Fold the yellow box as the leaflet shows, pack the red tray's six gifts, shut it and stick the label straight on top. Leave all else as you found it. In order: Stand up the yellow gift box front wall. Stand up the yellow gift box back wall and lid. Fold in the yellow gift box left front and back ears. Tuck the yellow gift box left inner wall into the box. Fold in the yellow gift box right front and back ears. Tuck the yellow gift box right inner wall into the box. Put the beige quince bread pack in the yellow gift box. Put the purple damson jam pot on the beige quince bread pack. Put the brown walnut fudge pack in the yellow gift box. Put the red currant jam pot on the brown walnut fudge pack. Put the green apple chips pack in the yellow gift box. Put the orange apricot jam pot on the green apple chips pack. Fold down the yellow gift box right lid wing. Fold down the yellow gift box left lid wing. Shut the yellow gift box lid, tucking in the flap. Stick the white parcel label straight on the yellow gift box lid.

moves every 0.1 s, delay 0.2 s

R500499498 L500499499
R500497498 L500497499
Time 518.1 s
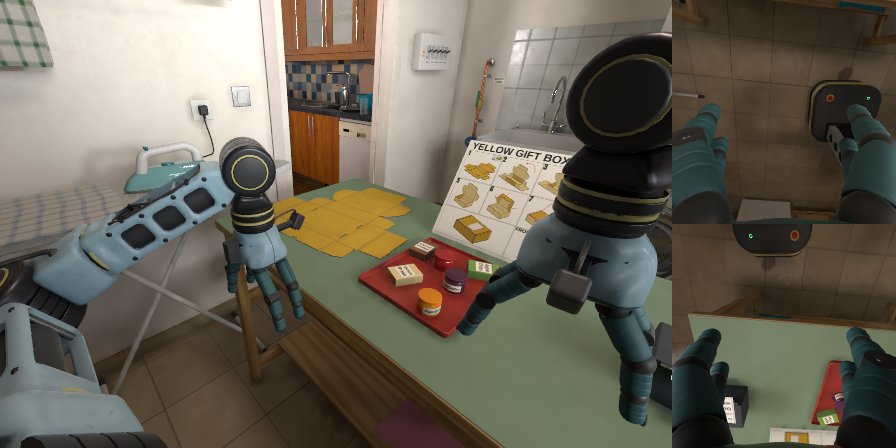C526 R549559302500600500427500568112t519434631i519566631m481566631r481434631e579519233 L471584350500600500573500432112t519566631i519434631m481434631r481566631e410562318 E543526

R500490498e499491501 L500490499e500491500
R500481499e499482501 L500480498e500482500
R500472499e499474501 L500471498e500473501
R500467498e498471501 L500467498e501469501
R500467498e498471501 L500467499e501470501
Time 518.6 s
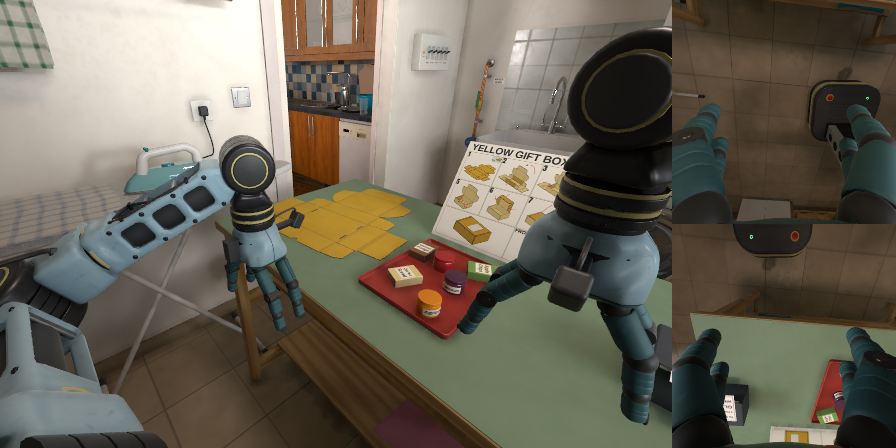C526 R549559302500600500427500568112t519434631i519566631m481566631r481434631e579519233 L471584350500600500573500432112t519566631i519434631m481434631r481566631e410562318 E543526

R500470498e499472501 L500470499e501471501
R500477499e501474501 L500476499e499474499
hold
hold
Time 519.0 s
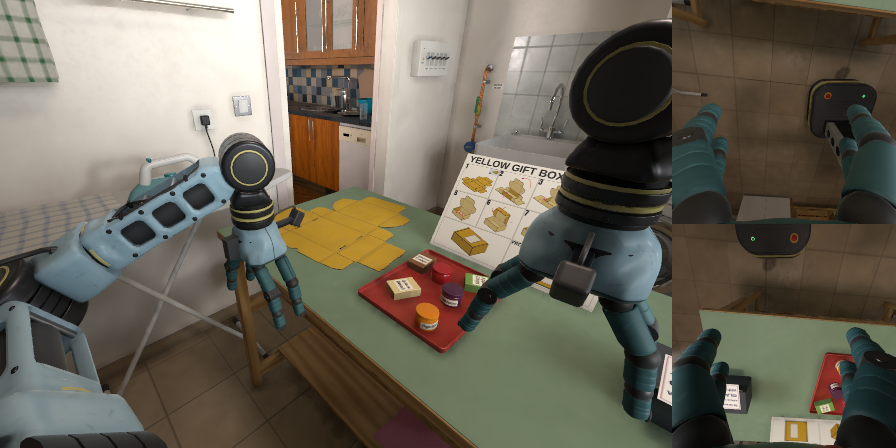C526 R549558302500600500427500568112t519434631i519566631m481566631r481434631e579519233 L471583350500600500573500432112t519566631i519434631m481434631r481566631e411562319 E543526

hold
hold
hold
R501499498500503500500 L502499497500503500500t500499500i500501500m500501500r500499500
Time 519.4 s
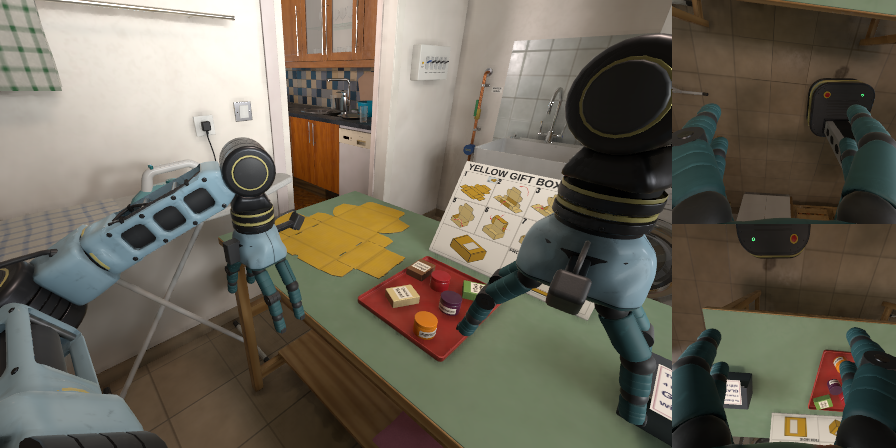C526 R549560302500600500427500568112t519434631i519566631m481566631r481434631e579519233 L471584350500600500573500432112t519566631i519434631m481434631r481566631e410562318 E543526

R506502500500519500500 L509499491500519500500t500488500i500512500m500512500r500488500
R512505503500537500500 L518500485501537500500
R516507505501551500500e498496499 L525500480501551500500t500489500i500511500m500511500r500489500
R518508506501558500500e498495498 L528501477500558500500t500489500i500511500m500511500r500489500
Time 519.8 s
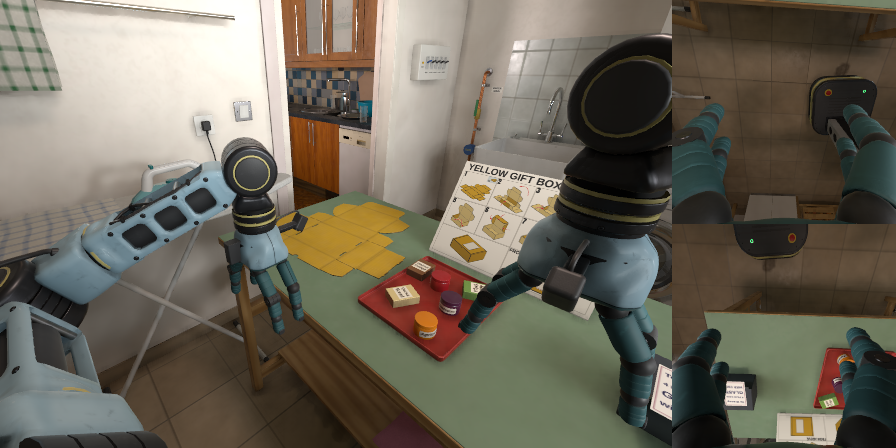C526 R550560302500600500434500575112t519434631i519566631m481566631r481434631e579519233 L472584349500600500566500425103t519559632i519440632m481440632r481560632e411562318 E543526

R519510506501560500500e497495498 L528502477500560500500t500489500i500511500m500511500r500489500
R519512506501561500500e498498499 L528502476500561500500t500489500i500511500m500511500r500489500
R519516506500561500500e498499500 L528503477500561499500t500489500i500511500m500511500r500490500
R519518506500561500500e499500501 L528503476499561500500t500489500i500511500m500511500r500489500
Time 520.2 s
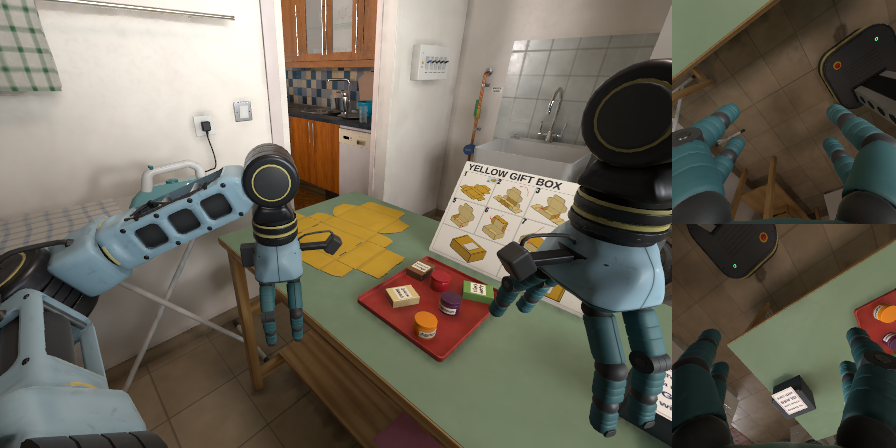C526 R556563305500600500491500600112t519434631i519566631m481566631r481434631e579518232 L481585343499600501509501400076t519545631i519453632m481453632r481547632e413559321 E543526

R519521506501561500500e499500501 L529503476499561500500t500489500i500511500m500511500r500489500
R519523506501561500500e500501501 L528504476499561500500t500489500i500512500m500512500r500489500
R519527506502561500500e501501500 L528505477499561500500t500495500i500511500m500511500r500489500e517481509
R519530506504560500500e506505500 L528505477499561499500t500495499i500505499m500505499r500495499e518478508
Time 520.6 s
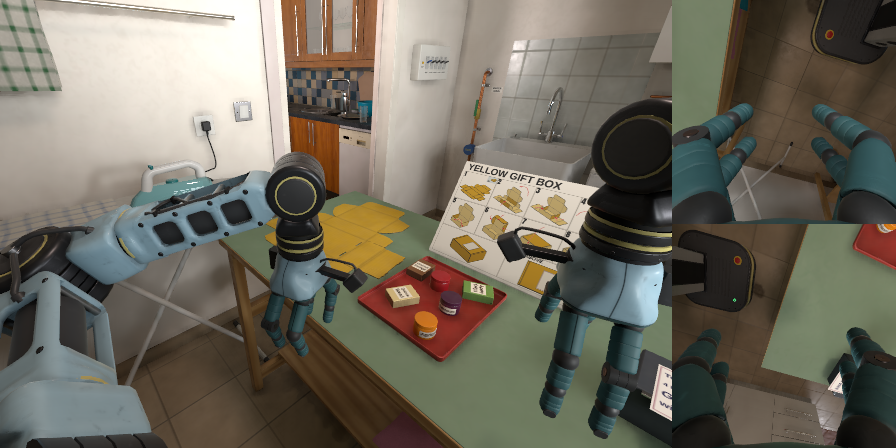C526 R562569307500600500555500583112t519434631i519566631m481566631r481434631e579518232 L490586335499600501445500417050t519532632i519465632m481465632r481535632e417555324 E543526

R519534506506560499500e510506498 L528506477500561499500t500498499
R519536505508560499500 L529506477500561499500t500494499i500506499m500506499r500494499
R519539505510560499500e511506497 L529507476500561500500t500501500i500501500m500501500r500499500
R518541505512560499500e507504498 L529507476500561500500t500497500i500506499m500506499r500494499
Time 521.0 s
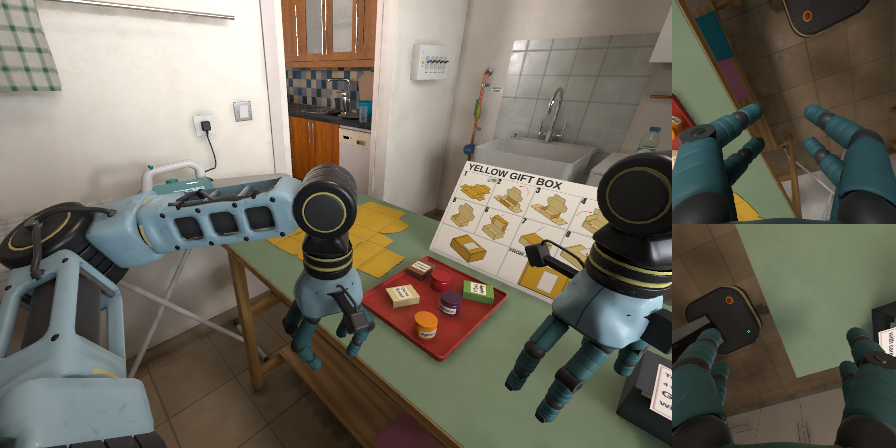C526 R568579310501600503595498531112t519434631i519566631m481566631r481434631e580519232 L499588328500600501405500470037t519526631i519472631m481472631r481528631e423548327 E543526

R518543505513560498500e501502501 L528508476500561500500t500501500i500499500m500499500r500500501
R517541505512556497500e493499505 L528509477500561500500i500499500m500499500e529480506
R512530503509541498500 L528510477501561500500r500502501
L528510477503561500500r500501500
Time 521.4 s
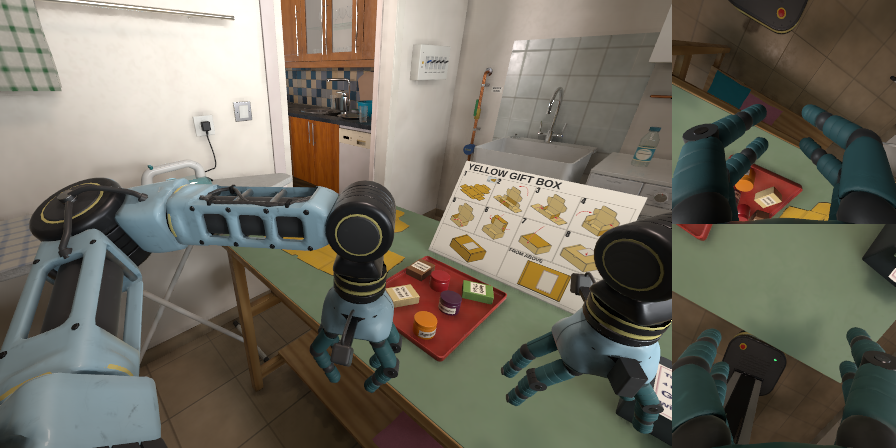C526 R574593312508599512593497464112t519434631i519566631m481566631r481434631e582520231 L508591321499600501407499536032t519524631i519476630m481476630r481524631e431542330 E543526

L529510476506560501500
L529511475510560501500e537477500
L528512475513559500500
L527512475516559499500
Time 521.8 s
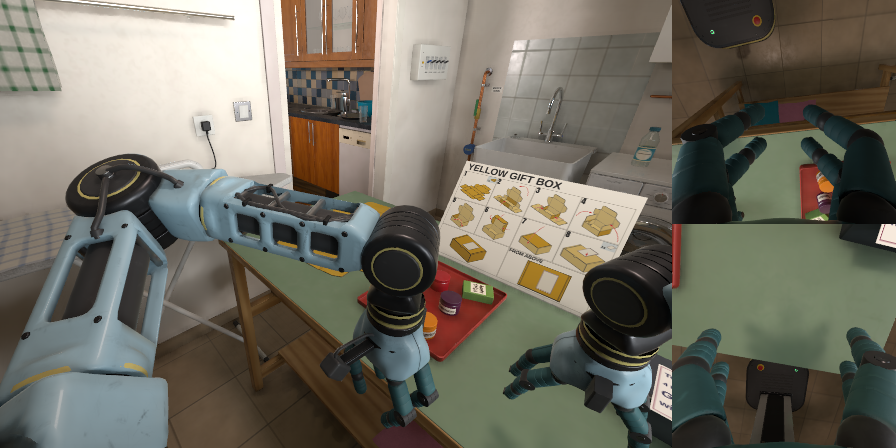C526 R576599313513598515580498440112t519434631i519566631m481566631r481434631e580520233 L517594314500600505450495586034t519525631i519475631m481475631r481526631e442535332 E543526

L526512476519558498500
L526512477521557497500e532490497
L526513477522557497500e530493498
L525512477521554496500
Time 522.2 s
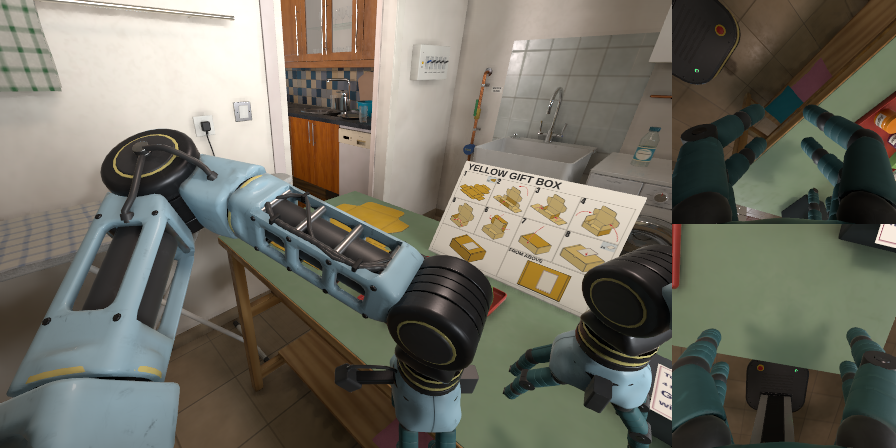C526 R576599313514598515580498440112t519434631i519566631m481566631r481434631e580520233 L526598307509597521512478597034t519525631i519475631m481475631r481526631e454529331 E543526

L518509483515540497500
L510504489
L504501495
hold
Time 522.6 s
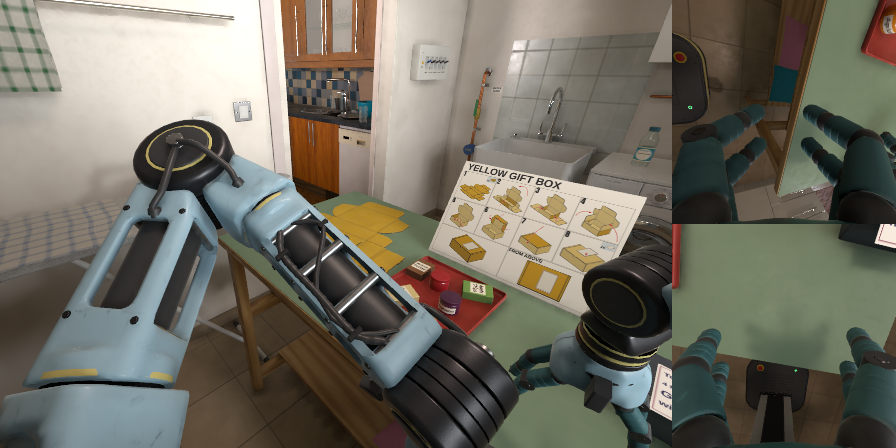C526 R576599313514598515580498440112t519434631i519566631m481566631r481434631e580520233 L533602301526591531558459571034t519525631i519474631m481475631r481526631e463526330 E543526

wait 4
R500499498
L500499498
L500499498501500500500
hold
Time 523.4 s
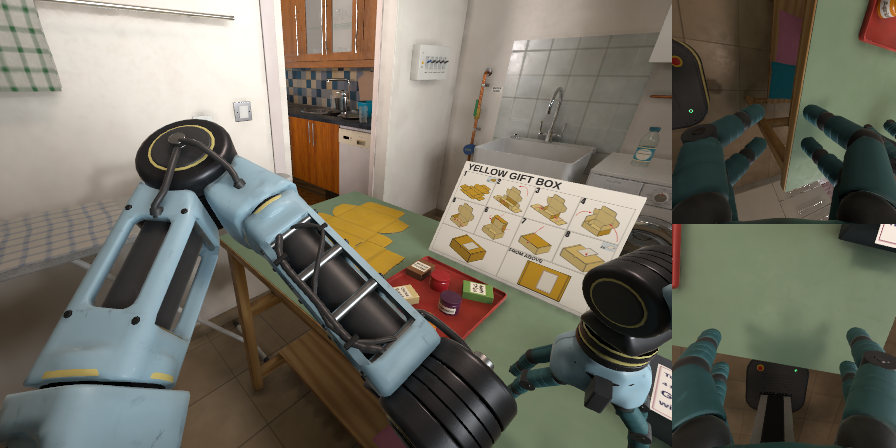C526 R576599313514598515580498440112t519434631i519566631m481566631r481434631e580520233 L534602301528591531560458568034t519525631i519474631m481475631r481526631e463526329 E543526

hold
hold
B501501500
B502505500
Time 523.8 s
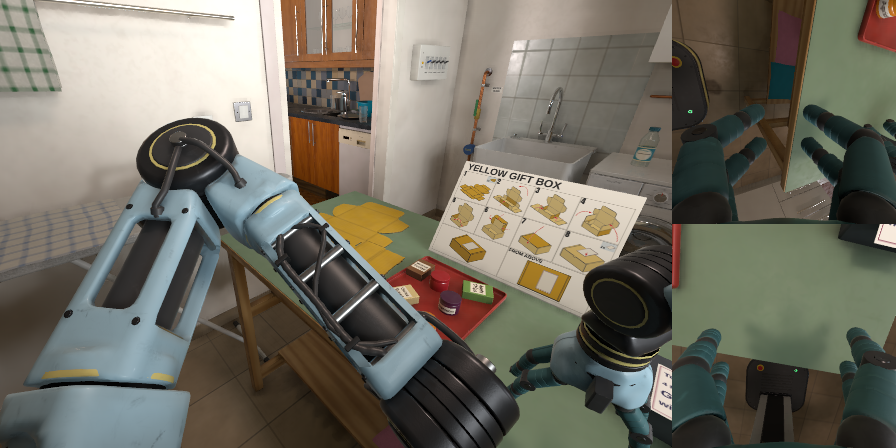C526 R576598313514598515580498440112t519434631i519566631m481566631r481434631e580520233 L534602301528591532560458567034t519525631i519474631m481475631r481526631e464526329 E543526

B504511500
B507517500
B509523499
B511529499
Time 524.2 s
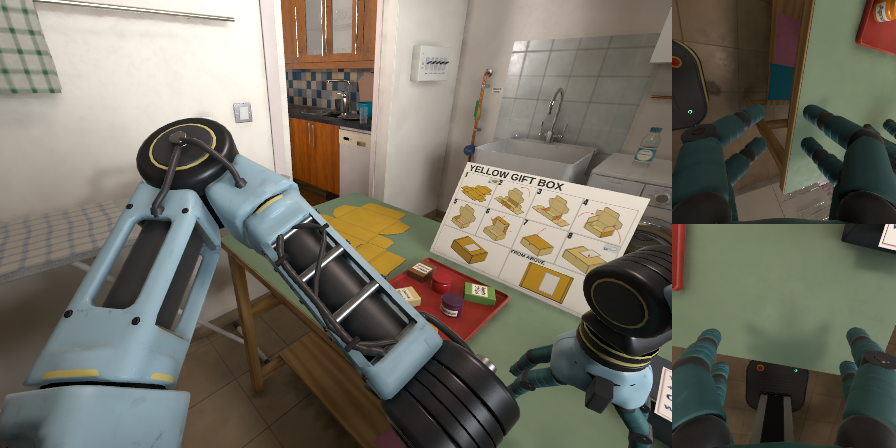C526 R576598313513598516580499440112t519434631i519566631m481566631r481434631e580520233 L534602301528590532560457567034t519525631i519474631m481475631r481526631e464526329 E542526

B513534499
B516539500
B518544499
B519549499
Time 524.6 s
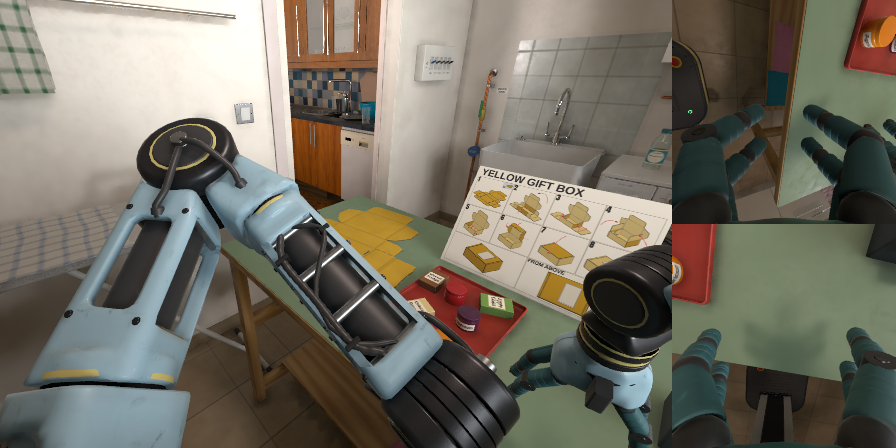C526 R576598313513598516580498440112t519434631i519566631m481566631r481434631e581520231 L534602301528590532560457567034t519525631i519474631m481475631r481526631e465526328 E543526

B521553499
B522557499
B524560499
B525563499
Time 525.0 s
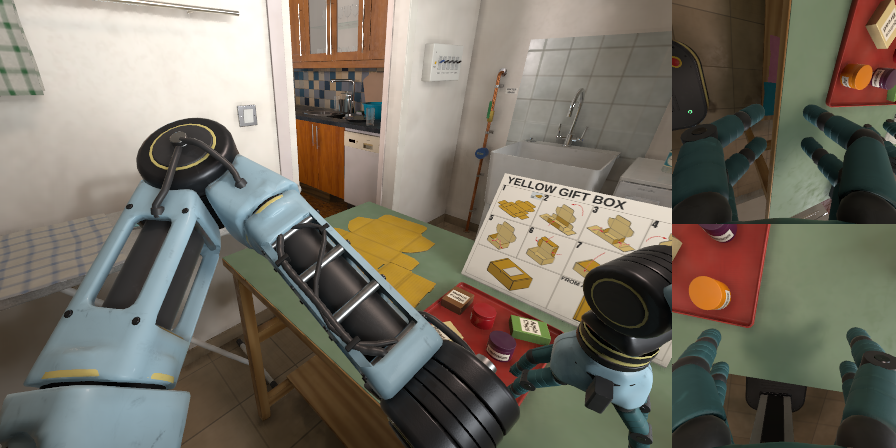C526 R576598313513598516580498440112t519434631i519566631m481566631r481434631e581520230 L534602301528590532560457567034t519525631i519474631m481475631r481526631e465526327 E543526

B526565499
B526567499
B527569499
B528571498
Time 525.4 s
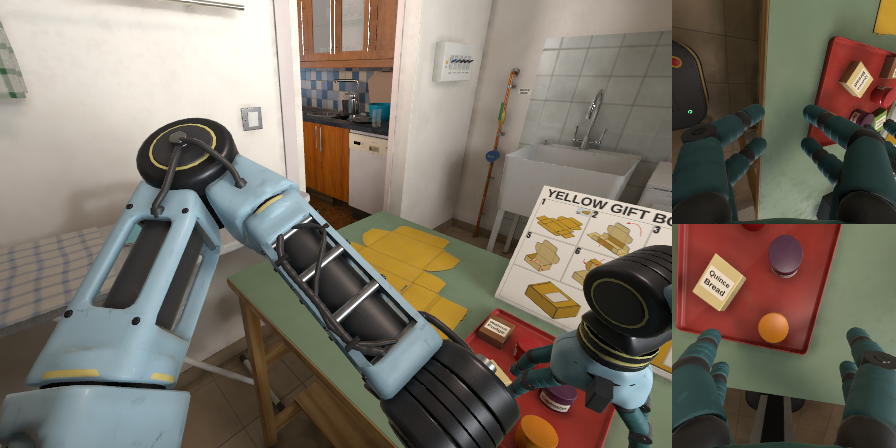C526 R576599313513598515580498440112t519434631i519566631m481566631r481434631e582520229 L534602301528591532560458567034t519525631i519474631m481475631r481526631e465526326 E543526

B528571498
B528570499
B528570499
B528569499
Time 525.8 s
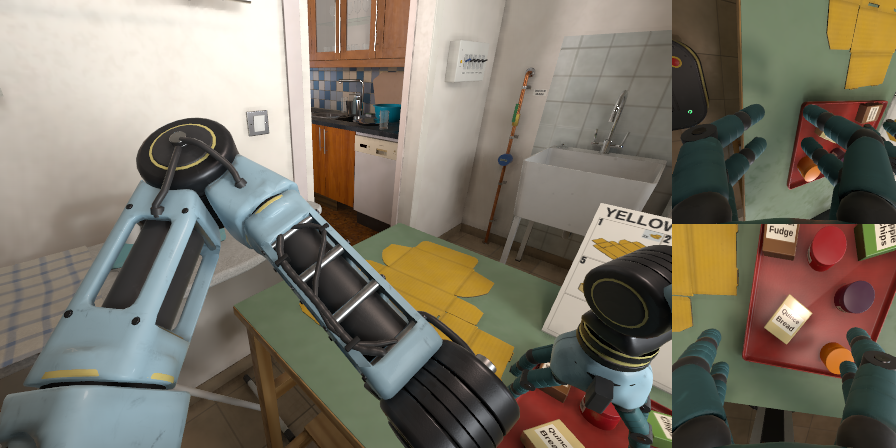C526 R576599313514598515580498440112t519434631i519566631m481566631r481434631e582520229 L534602301528591532560458567034t519525631i519474631m481475631r481526631e466526325 E543526

B527568499
B526565499
B525563499
B523560499
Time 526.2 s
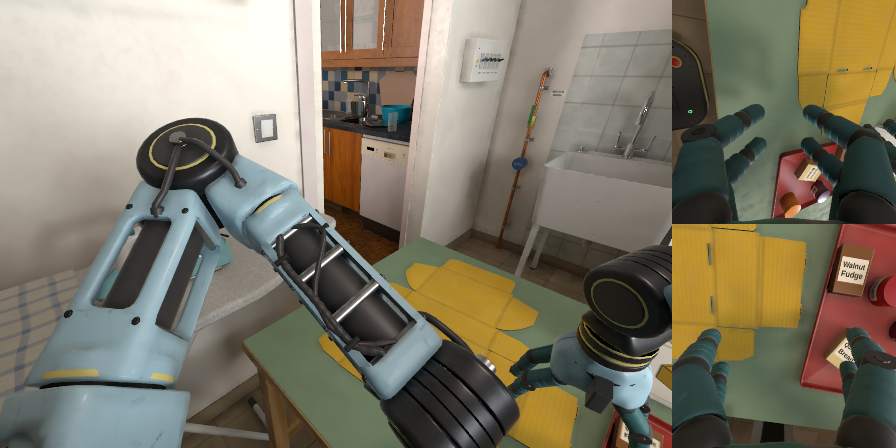C526 R576599313514598515580498440112t519434631i519566631m481566631r481434631e582520229 L534602301528591532560458568034t519525631i519474631m481475631r481526631e466526326 E543526

B522557499
B521553499
B520548499
B517544499
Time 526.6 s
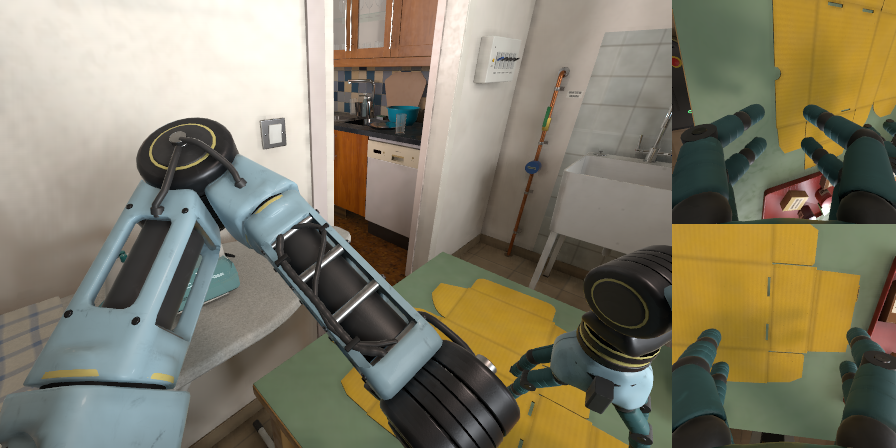C526 R576598313514598515580498440112t519434631i519566631m481566631r481434631e582520229 L534602300528591532560457567034t519525631i519474631m481475631r481526631e466526326 E543526

B515539499
B513534499
B512528499
B509523500
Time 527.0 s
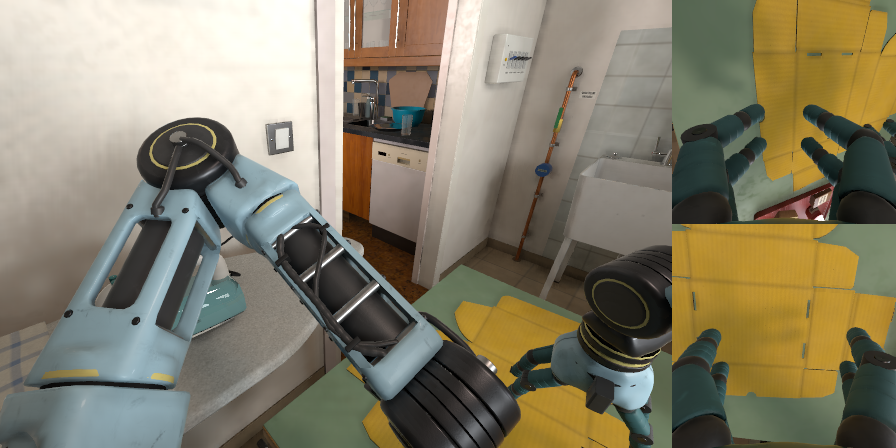C527 R576598313514598515580498440112t519434631i519566631m481566631r481434631e581520230 L534602300528591532560458568034t519525631i519474631m481475631r481526631e465526327 E543526

B507517500
B504511500
B502505500
hold
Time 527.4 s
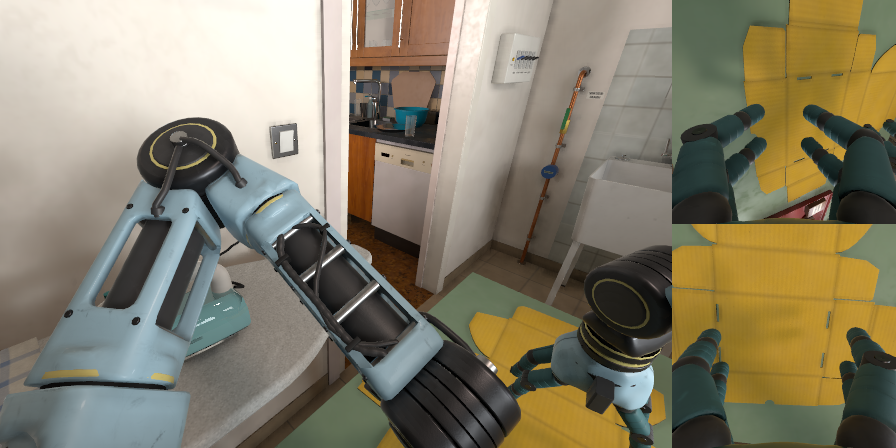C527 R576598313514598515580498440112t519434631i519566631m481566631r481434631e581520231 L534602300528591532560458568034t519525631i519474631m481475631r481526631e465526328 E543526

hold
hold
hold
hold
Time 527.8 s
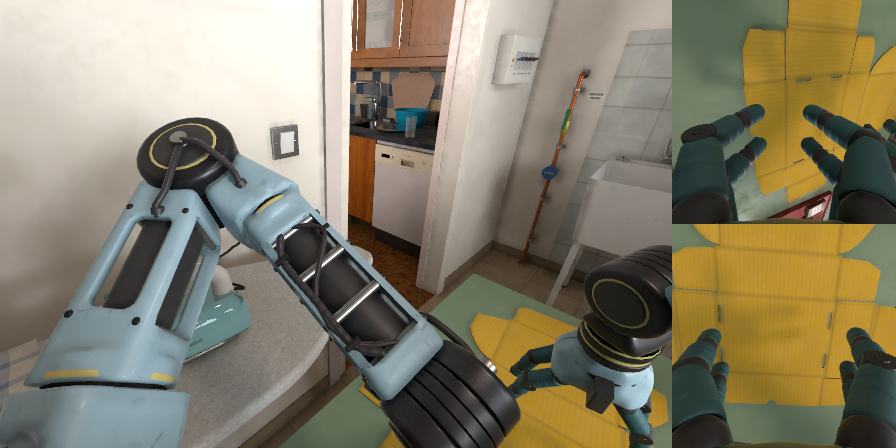C526 R576598313514598516580498440112t519434631i519566631m481566631r481434631e580520233 L534602301528590532560457567034t519525631i519474631m481475631r481526631e464526329 E543526

hold
hold
E495503
E474513
E442530
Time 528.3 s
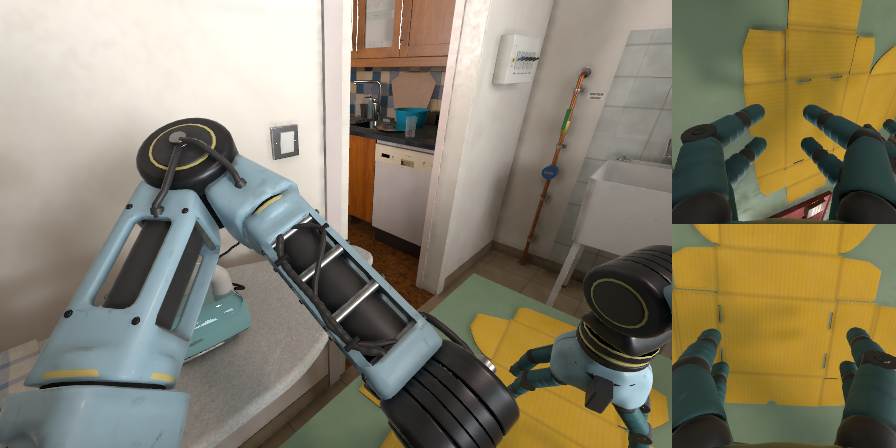C526 R576598313514598515580498440112t519434631i519566631m481566631r481434631e580520233 L534602301528591532560457568034t519525631i519474631m481475631r481526631e464526329 E542526

E408547
E386558
E381561
E395553
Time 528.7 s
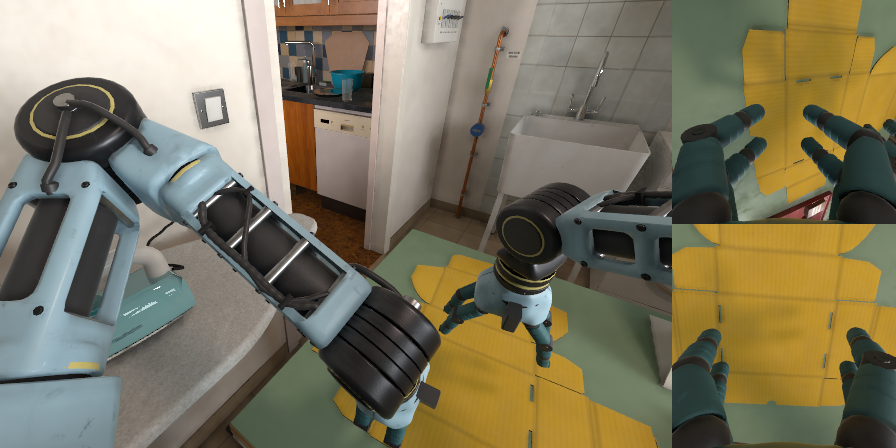C534 R553596330509598518592498462112t519434631i519566631m481566631r481434631e576517253 L515599308519591538542457580034t519525631i519474631m481475631r481526631e440523318 E528534

E426538
hold
hold
hold
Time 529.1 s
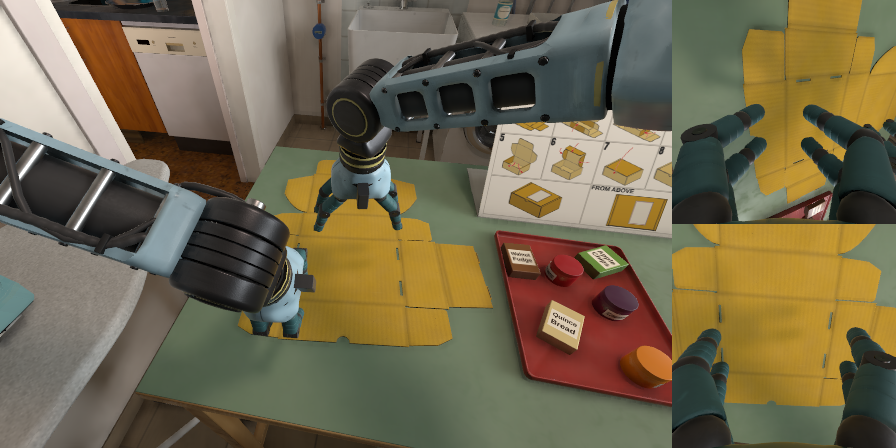C546 R506591345501598520600498503112t519434631i519566631m481566631r481434631e559512284 L481595309502591542505457590034t519525631i519474631m481475631r481526631e408518288 E504546

hold
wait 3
Lt500503501i500497501m500497501r500503500
Lt500514503i500487503m500487503r500513502
Lt500528503i500473503m500473503r500527503
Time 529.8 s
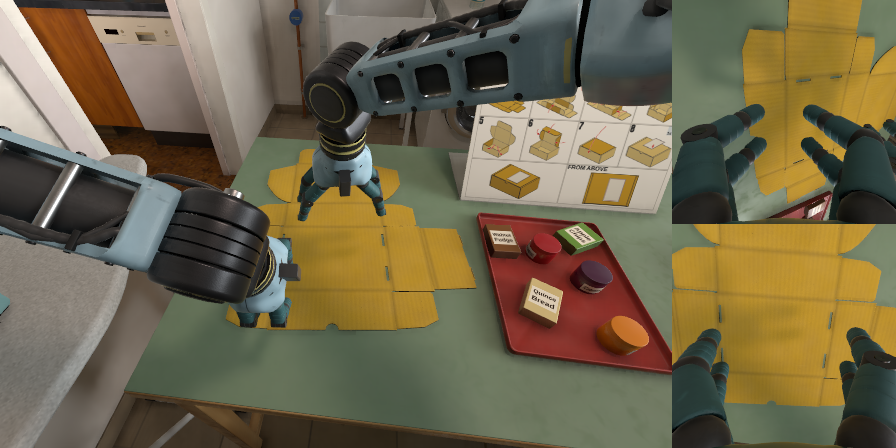C547 R502591345500598521600498507112t519434631i519566631m481566631r481434631e557512286 L478594308500591543502457590034t519525631i519474631m481474631r481526631e406518285 E502547

Lt500531501i500469501m500469501r500531501
Lt500526498i500471498m500471498r500529498
Lt500516497
hold
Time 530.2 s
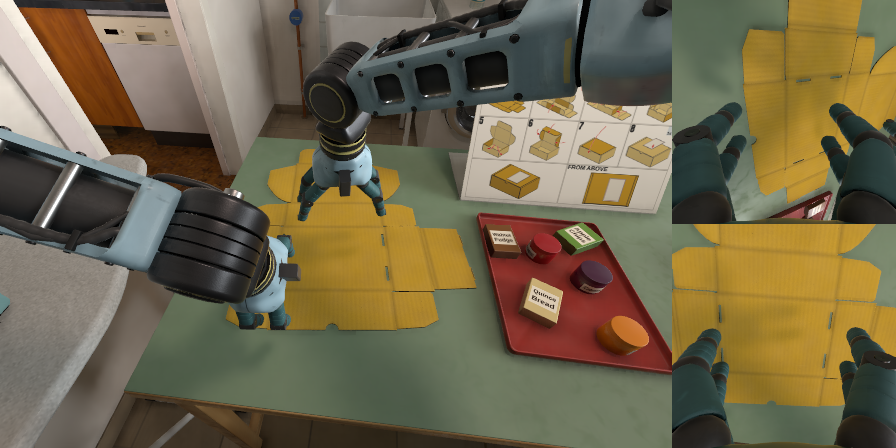C547 R502591345500598521600498507112t519434631i519566631m481566631r481434631e557512286 L478594308500591543502457590091t519555634i519448634m481448634r481552634e406518285 E502547

Lt500503499
Lt500500499i500499499m500499499r500501499
R493509503495500500500 L504502499492500500500t500488499i500511499m500511499r500489499
R480523510488499500500e479542525 L509507500478500500500t500488500
R472539513490499500500 L515517500474500500500t500488500i500511500m500511500r500489500
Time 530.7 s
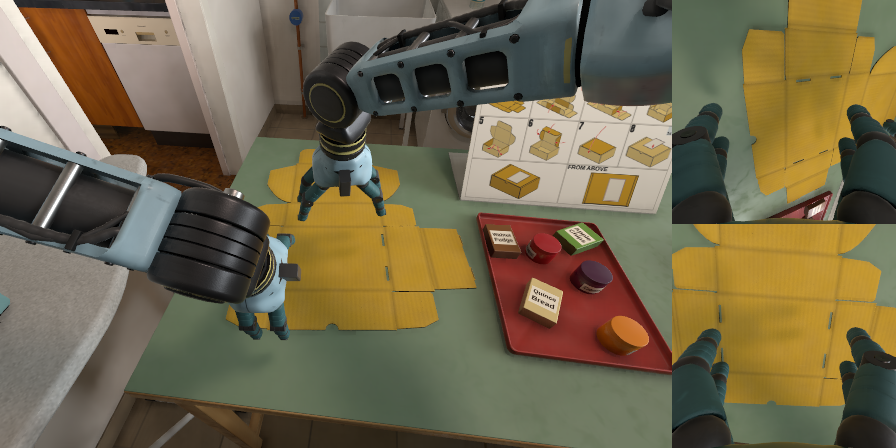C547 R502591345500598521600498507112t519434631i519566631m481566631r481434631e557512286 L478594308500591543502457590112t519566631i519435632m481435632r481565632e406518285 E502547

R471551513502499500500 L520529499t500488500i500511500m500511500r500489500e516530528
R478545508510500501500 L519534497496500499500t500488497i500511499m500511499r500489499e514540529
R487528502 L514526495504499499500t500489491i500511495m500511495r500489495e508536522
Lt500484483i500511488m500511488r500489488e503523512
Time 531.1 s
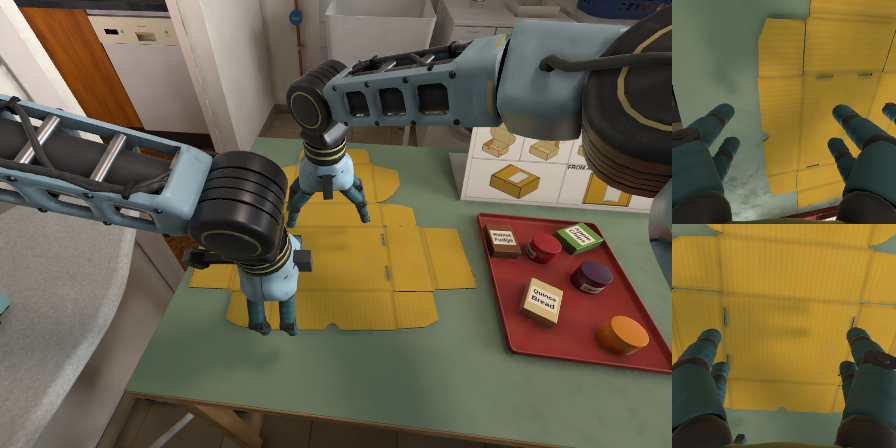C547 R495601349501599512600498507112t519434631i519566631m481566631r481434631e550524293 L482599308500598522502478598087t519550631i519448631m481448631r481552631e410522289 E502547

Lt500486484i500516482m500516482r500483482
Lt500489488i500514485m500514485r500486485
Lt500496495i500511488m500511488r500489488
Lt500498497i500504495m500504495r500496495
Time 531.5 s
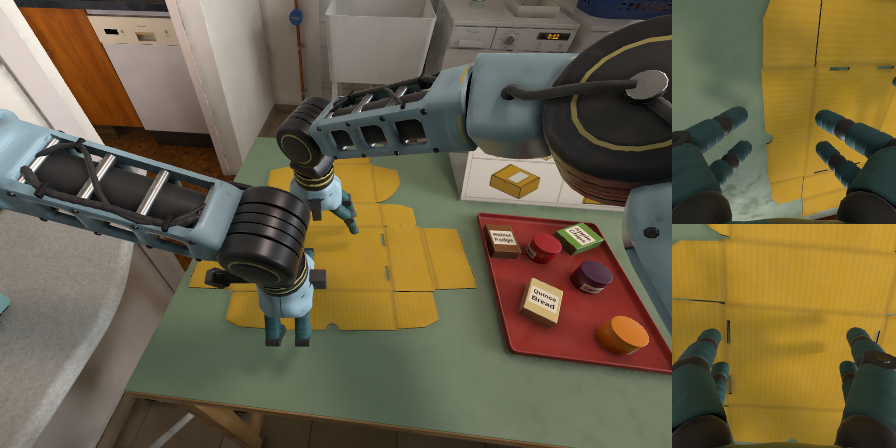C547 R492608350500598520600499507112t519434631i519566631m481566631r481434631e548526294 L485606307500597525501475597052t519531616i519463622m481463622r481537622e412531295 E502547

Lt500498498i500502497m500502497r500498497
Lt500499500i500501500m500501500r500499500
Lt500496499i500506498m500506498r500494498
R501497499 L501498499t500498499i500503499m500503499r500497499
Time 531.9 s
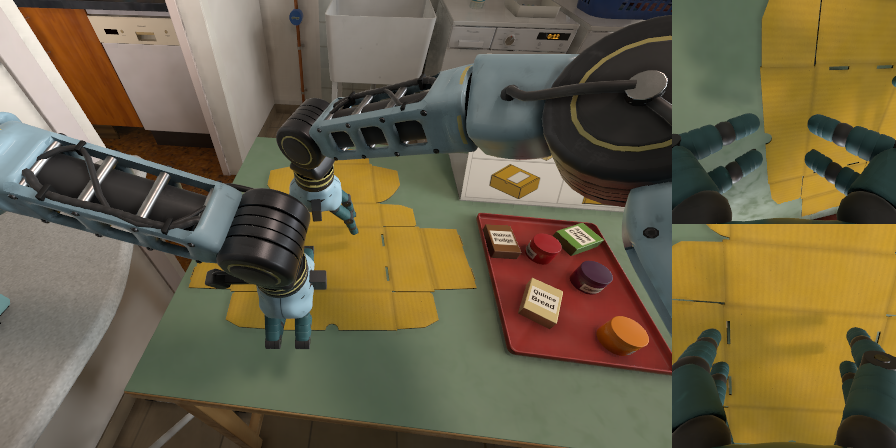C547 R492608350500598520600499507112t519434631i519566631m481566631r481434631e548526293 L485606307501597525501475597036t519526610i519473611m481473611r481526611e412531295 E502547

R501492499e499494500 L501492499t500496497i500506497m500506497r500494497e500494500
R501484499e499486500 L501484499t500502500i500498499m500498499r500502499e500486500
R501476499e499479500 L501476499i500498500m500498500e499478500
R500468498e501474500 L500469499r500503501e499472498
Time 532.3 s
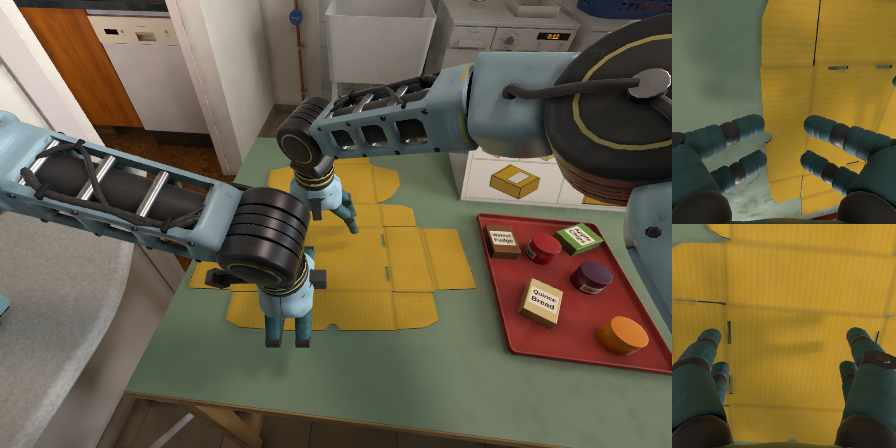C547 R492607350500598520600499507112t519434631i519566631m481566631r481434631e548526293 L485605307501597525501475597028t519522608i519478609m481478609r481522609e412532295 E502547

R500468498e501474500 L500468499e499471499
R501469499e500474501 L501469499e499472499
R501474499e499475501 L501473499e500474500
R501474499e499475501 L501474499e500474501
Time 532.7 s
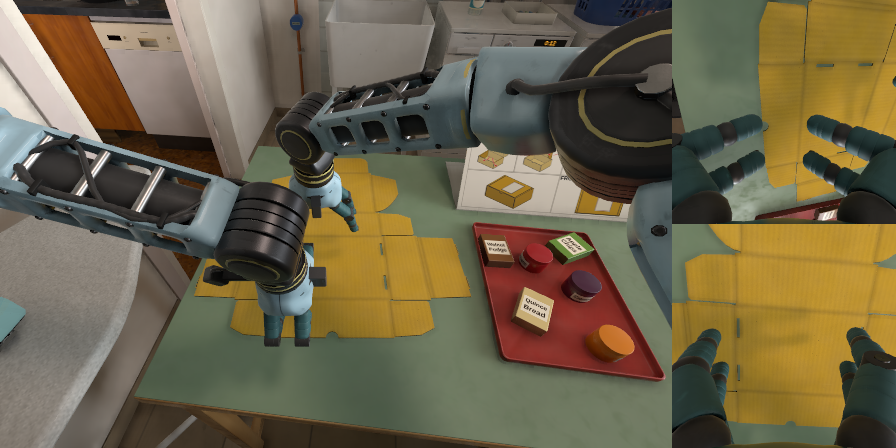C547 R492606350500598521600499507112t519434631i519566631m481566631r481434631e548526293 L485604307501597525501475597033t519525609i519476609m481476609r481525610e411531294 E502547

R501472499e499474501 L501473499e500473500
R501472499e500474501 L501472499e500473500
R501472499e500475501 L501473499e500473500
R500473499e500476501 L500473499e499474500
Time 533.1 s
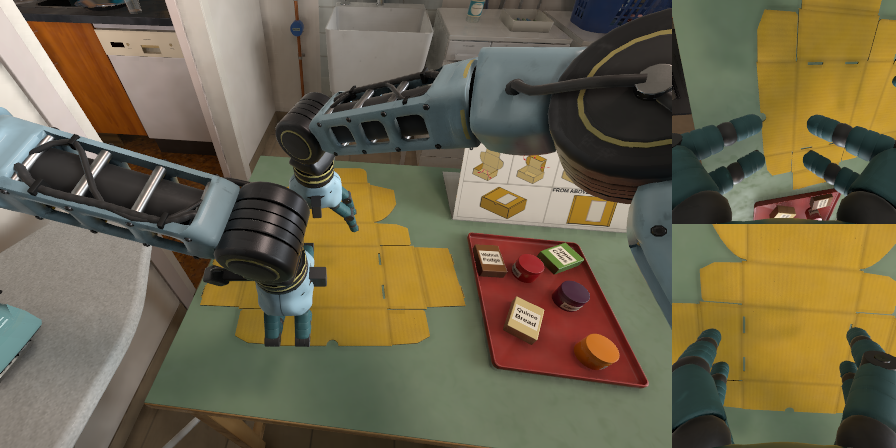C547 R492606350500598520600499507112t519434631i519566631m481566631r481434631e548526293 L485604307501597525501475597033t519525609i519476609m481476609r481525610e411531294 E502547

R500474499e499476501 L500474499e499475500
R500474499e499476501 L500474499e499475500
R501478498e499477501 L501478499e500477502
R501484498e499482502 L501484499e501482502
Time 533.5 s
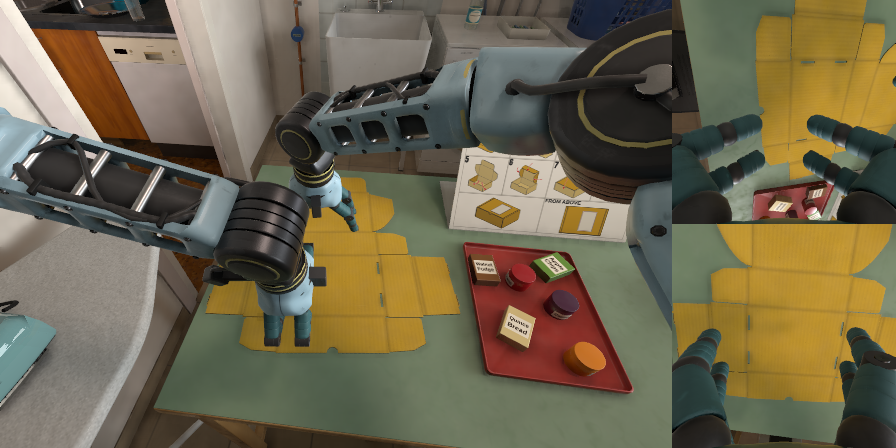C547 R492606350500598520600499507112t519434631i519566631m481566631r481434631e548526293 L485604307501597525501475597033t519525609i519476609m481476609r481525610e411531294 E502547

hold
hold
hold
hold
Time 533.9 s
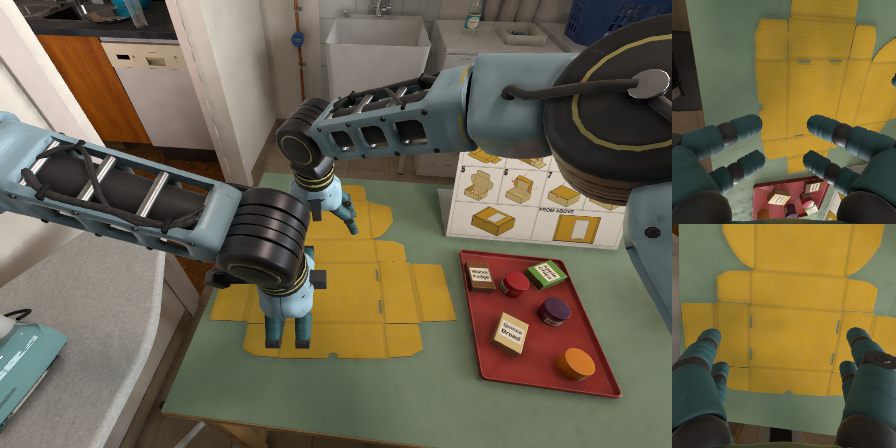C547 R492608350500598520600499507112t519434631i519566631m481566631r481434631e548526293 L485606307501597525501475597033t519525609i519476609m481476609r481525610e412531295 E502547

hold
L499499499
L494500500500499501500
L486501503499497502500e493494494
L477502505498494503500e489490490
L468503507497491504500e484486485
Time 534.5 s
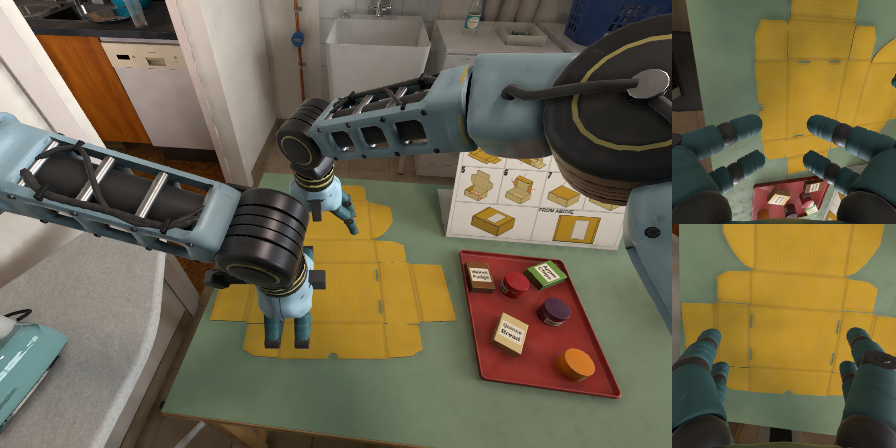C547 R492608350500598520600499507112t519434631i519566631m481566631r481434631e548526293 L485606307500597525501475597033t519525609i519476609m481476609r481525610e411531295 E502547

L460503507496489504500e480485480
L452502507494486503500e475484474
L447501504493483502500e472484469
L444500501492481499500e470486464
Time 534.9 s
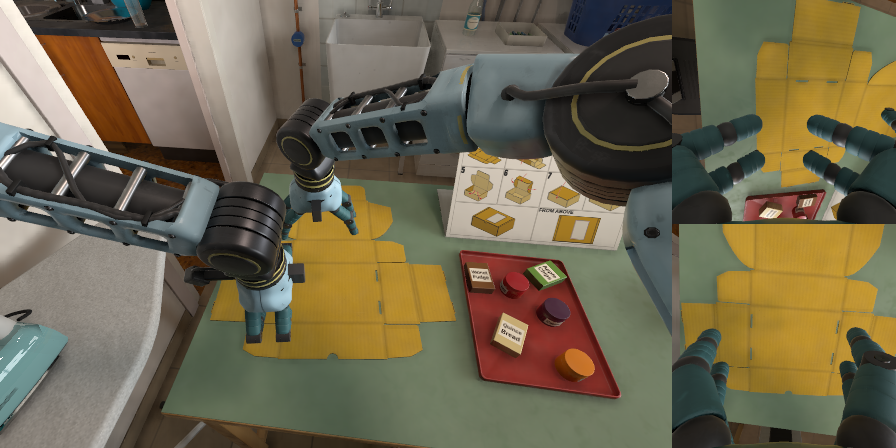C547 R492608350500598520600499507112t519434631i519566631m481566631r481434631e548526293 L475607309495597522494478597033t519525609i519476609m481476609r481525610e406528290 E502547

L444500497491478496500e467488459
R501499499 L447500492489476492500e465493454
L454501487488475486500e465499450
L465502482488474481500e463508447
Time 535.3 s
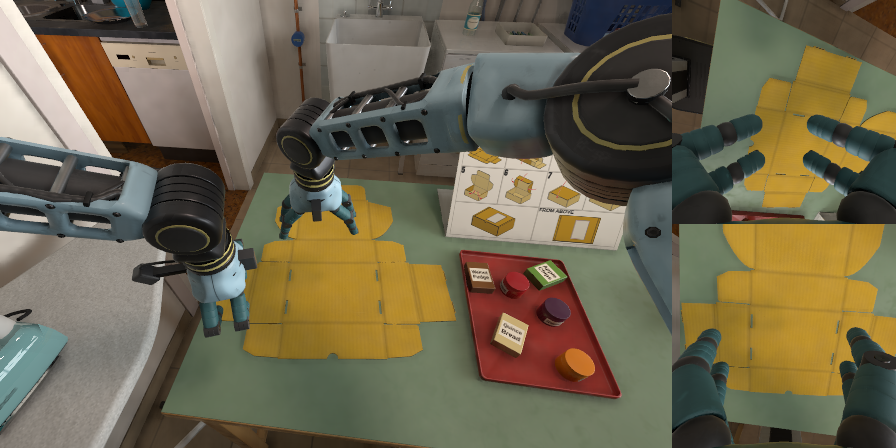C547 R492608350500598520600499507112t519434631i519566631m481566631r481434631e548526293 L458608311493599512475486596033t519525609i519476609m481476609r481525610e396523279 E502547

L478502480488474475500e465517447
L494502479489475469500e467527448
L508500481490478465500e471538453
L520499485492481465500e475550461
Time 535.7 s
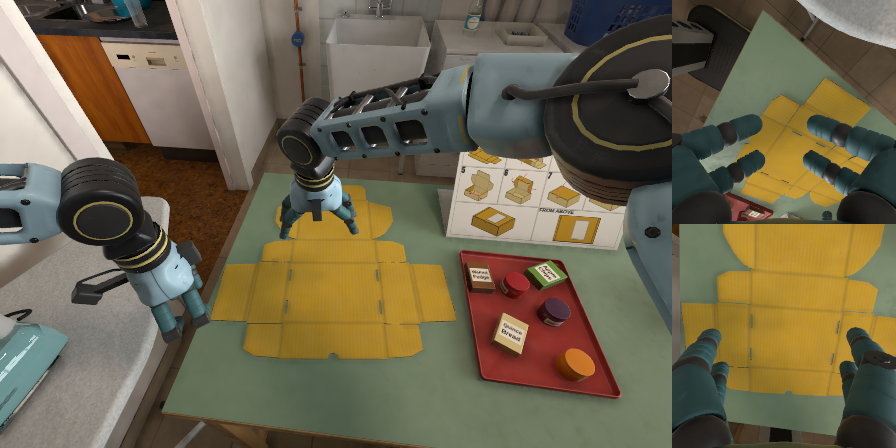C547 R492608350500598520600499507112t519434631i519566631m481566631r481434631e548526293 L445608306510599499448506585033t519525609i519476609m481476609r481525610e384525262 E502547

L528498490495487468500e480558470
L534498494497492474500e486564483
L538498496500499481500e494566498
L544499498502504488500e501566514
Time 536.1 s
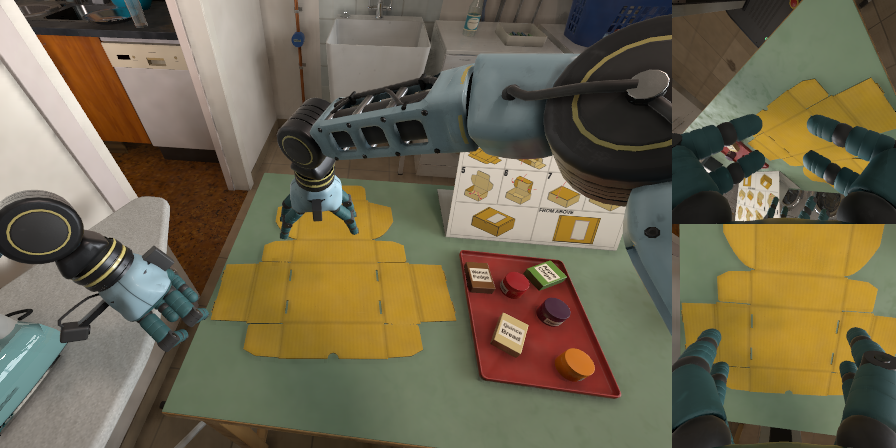C547 R492608350500598520600499507112t519434631i519566631m481566631r481434631e548526294 L449608302547588497438536570033t519525609i519476609m481476609r481525610e375539248 E502547

L549498498504509493500e509562528
L554497498505513497500e516553542
L557495495507517501500e522541552
L557495493510519506500e528527560
